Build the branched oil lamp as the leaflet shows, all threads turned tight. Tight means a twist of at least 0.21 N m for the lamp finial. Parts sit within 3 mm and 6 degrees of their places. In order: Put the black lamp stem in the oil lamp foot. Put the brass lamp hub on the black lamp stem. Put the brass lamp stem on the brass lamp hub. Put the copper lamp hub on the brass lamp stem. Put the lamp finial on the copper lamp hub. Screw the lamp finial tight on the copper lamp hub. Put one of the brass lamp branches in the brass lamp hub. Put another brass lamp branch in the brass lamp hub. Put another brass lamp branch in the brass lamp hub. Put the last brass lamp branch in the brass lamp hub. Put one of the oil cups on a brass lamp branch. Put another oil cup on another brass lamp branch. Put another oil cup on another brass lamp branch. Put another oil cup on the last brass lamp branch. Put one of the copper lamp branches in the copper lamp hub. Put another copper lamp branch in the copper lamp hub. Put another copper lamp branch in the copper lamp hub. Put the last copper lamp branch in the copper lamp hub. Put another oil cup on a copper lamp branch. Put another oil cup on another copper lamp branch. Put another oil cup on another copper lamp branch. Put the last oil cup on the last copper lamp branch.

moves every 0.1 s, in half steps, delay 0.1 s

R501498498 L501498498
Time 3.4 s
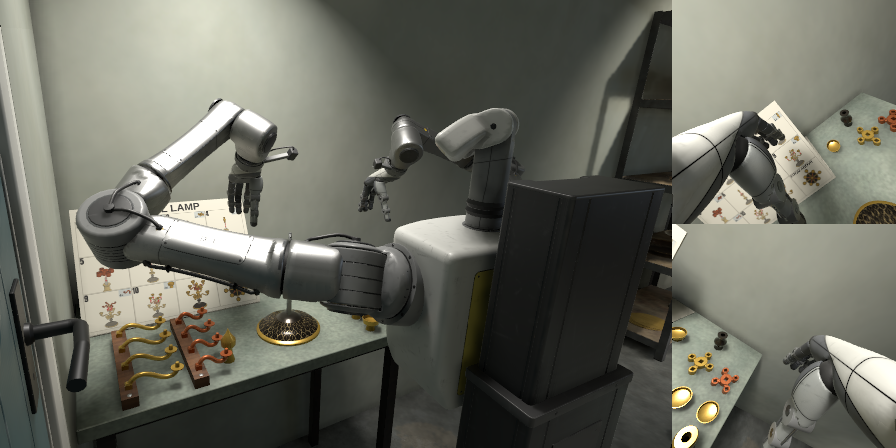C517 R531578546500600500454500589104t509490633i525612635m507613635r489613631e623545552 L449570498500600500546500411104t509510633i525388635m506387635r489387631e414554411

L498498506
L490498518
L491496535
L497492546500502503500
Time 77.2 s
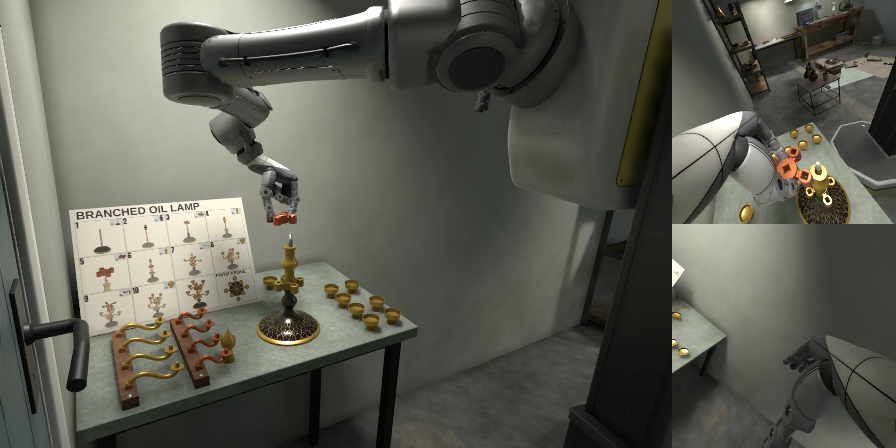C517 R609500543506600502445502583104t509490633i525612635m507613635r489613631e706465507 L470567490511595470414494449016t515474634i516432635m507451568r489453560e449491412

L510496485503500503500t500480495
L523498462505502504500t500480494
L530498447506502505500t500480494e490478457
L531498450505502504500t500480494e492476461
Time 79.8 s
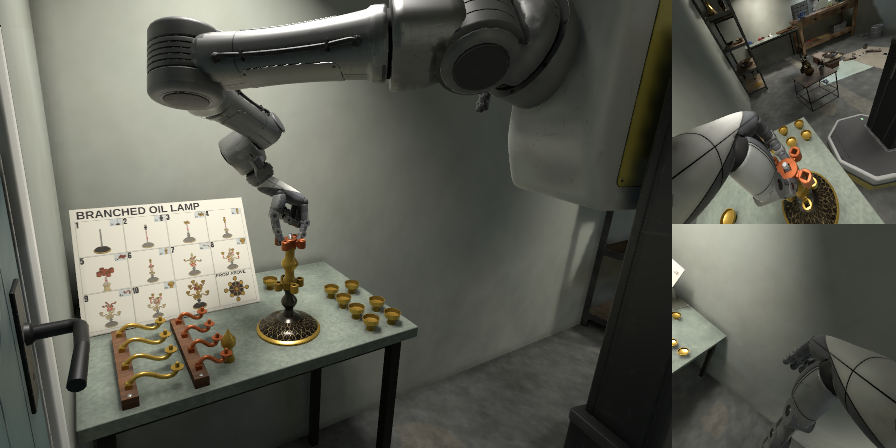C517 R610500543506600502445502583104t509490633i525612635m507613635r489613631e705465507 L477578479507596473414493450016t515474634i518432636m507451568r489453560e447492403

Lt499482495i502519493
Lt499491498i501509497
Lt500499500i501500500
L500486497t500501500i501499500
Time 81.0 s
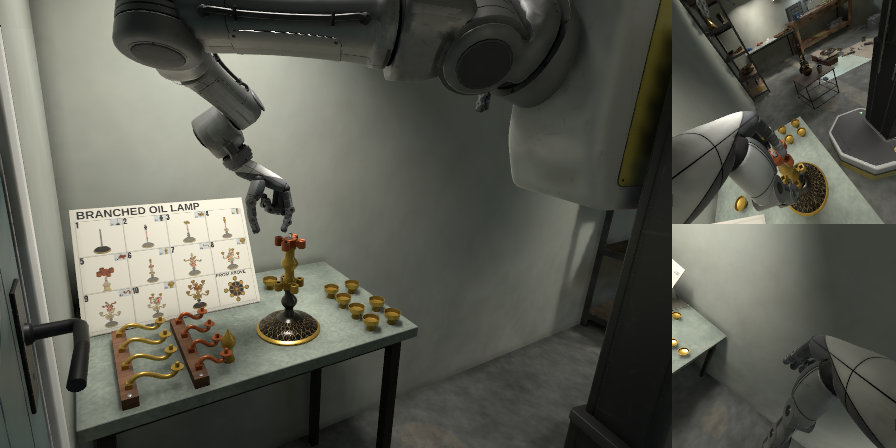C517 R610500542506600502445502583104t509490633i525612635m507613635r489613631e706465507 L465569465504599484412496452030t513482634i517419635m507453575r489454566e446479388

L441608449491504513500t500499500m500500503r500502504
L451616459487502515500t500499500
L457622465491502513500r500501502
L465614470496502510500
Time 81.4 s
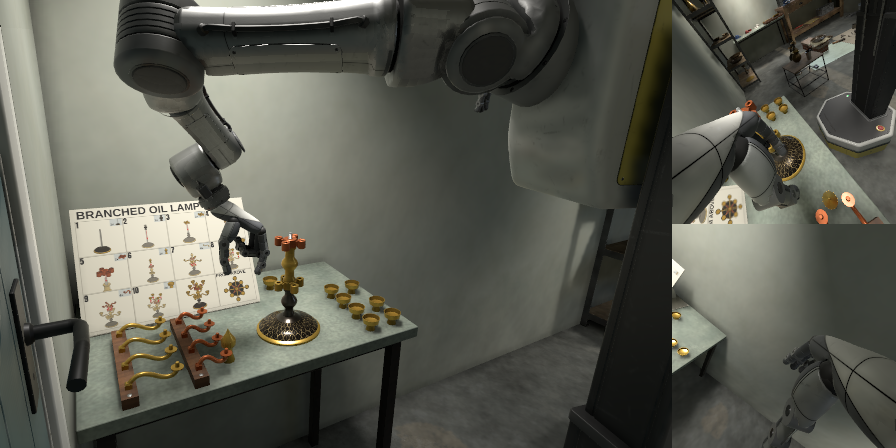C517 R609500543506600502445502583104t509490633i525612635m507613635r489613631e705465507 L452594454495598479412486455030t513482634i517418635m507453580r489457571e446490388

L476604473499502507500e509566526
L485580481499502504500
L492556488
L498530493
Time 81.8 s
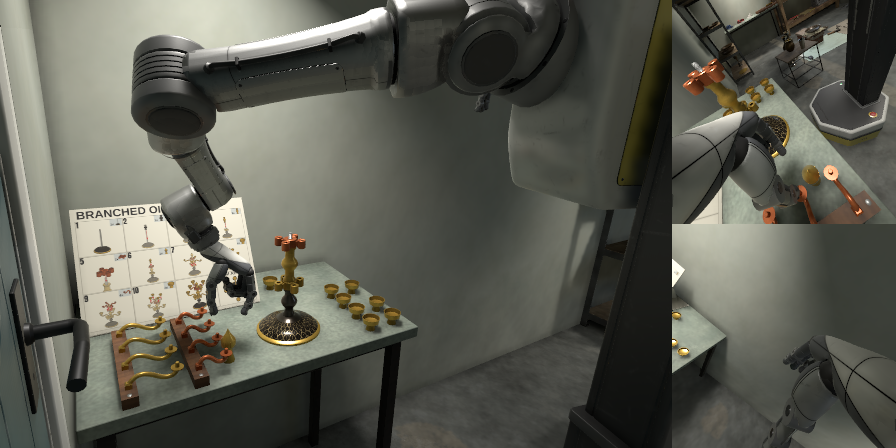C517 R609500543506600502445502583104t509490633i525612635m507613635r489613631e706465507 L447612450493597478412484456030t513481634i517418635m507453580r489457572e448501392

L500510497
hold
hold
L504498498
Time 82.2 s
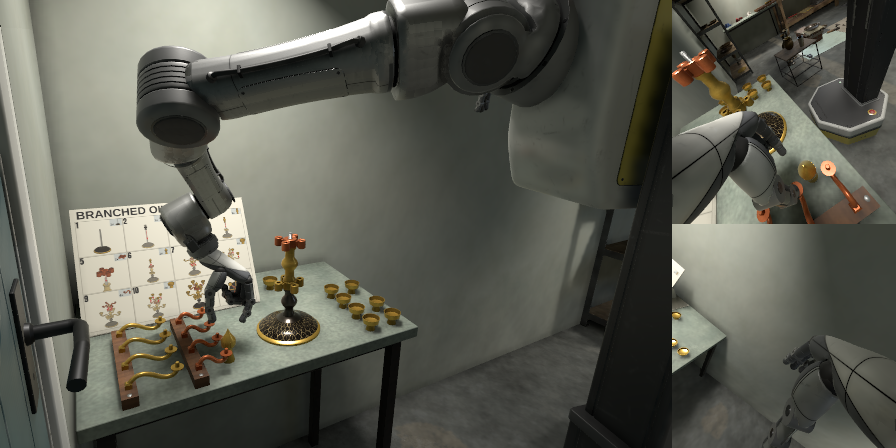C517 R609500543506600502445502583104t509490633i525612635m507613635r489613631e706465507 L447614450492597478412483456030t513481634i517418635m507453580r489457572e448503392

hold
L503502497t500498500i499502500
L503520487t501495500i500505500
L507536477i500505500
L508542473t501496500i500505500
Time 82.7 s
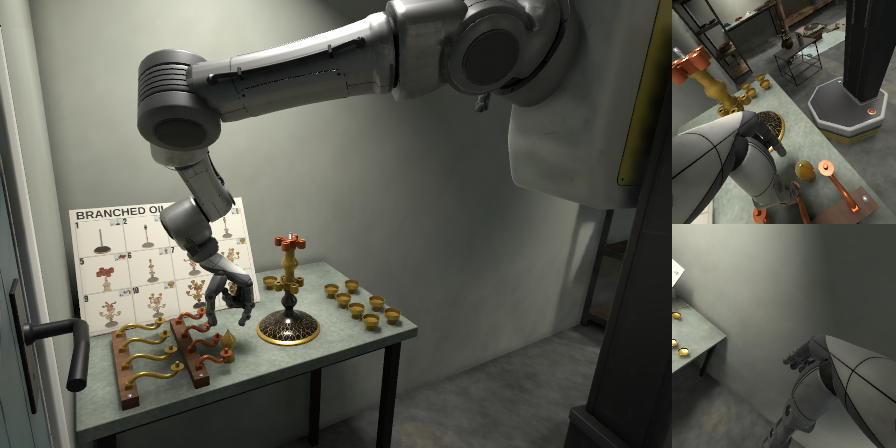C517 R609500543506600502445502583104t509490633i525612635m507613635r489613631e705465507 L448618448492597478412483456024t514478634i516422635m507453580r489457572e449505391

L507534477t501497500i500505500
L506522484t501497500i500505500
L504510493t501497500i500505500
Lt501497500i500505500
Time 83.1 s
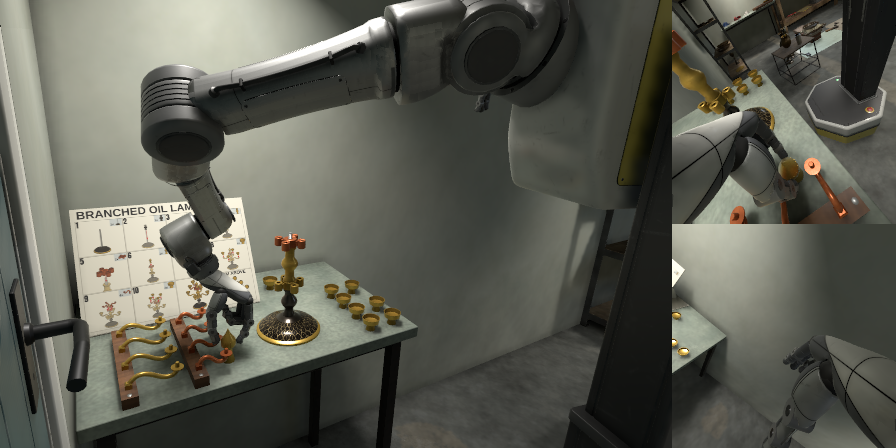C517 R609500543506600502445502583104t509490633i525612635m507613635r489613631e706465507 L448623444492597478412483456019t514475634i516426635m507453580r489457572e450508390

Lt501497500i500505500
Lt501497500i500501500
Lt500499500i500503499
Lt500494499i501508498m500500499r500500498
Lt501489497i502514496m500500496r500500497
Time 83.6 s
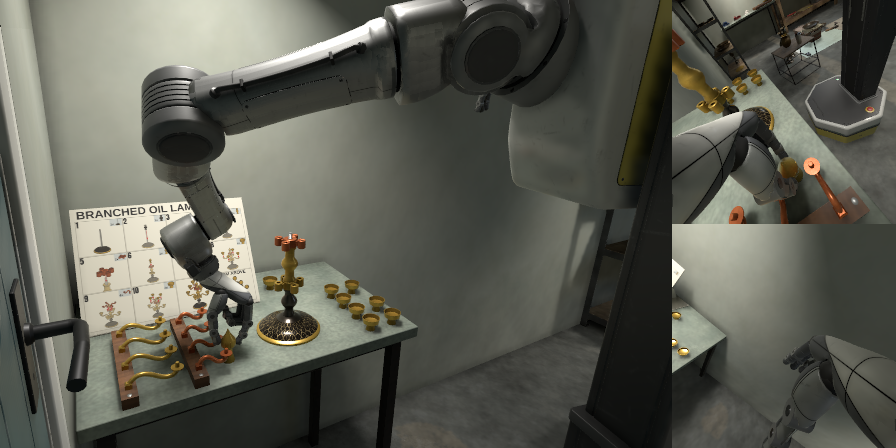C517 R609500543506600502445502583104t509490633i525612635m507613635r489613631e705465507 L448623444492597478412483456016t515473634i516428636m507453580r489457572e450508390

Lt501486497i502515496r500500497
Lt501486497i502515496m500500496r500500497
L504494498t501486497m500500497r500500497
L504488498t501486496m500500497r500500497
